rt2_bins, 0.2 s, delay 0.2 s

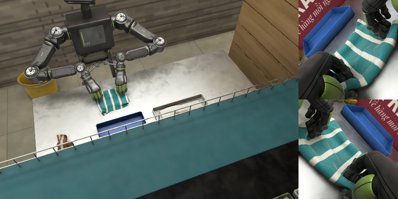R 434 -76 876, 10 4 -99, 94 34 11, 20, tips 16 32 123, 21 66 125, 4 67 125, -12 64 122, -28 66 109. L 433 71 877, 10 -3 -99, -93 34 -11, 22, tips 15 -30 124, 21 -66 125, 4 -67 125, -13 -65 122, -28 -67 109. Base. Camera 1592 -105 2164, -61 20 -77, 34 94 -2

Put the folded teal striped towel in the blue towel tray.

0 128 128 127 128 128 128 242 127 125 129 128 128 128 128 127 128 128 126 128 128 126 128 128 128 128 128 128 128 223 128 129 128 128 128 128 128 128 128 128 129 128 127 129 128 128 128 128
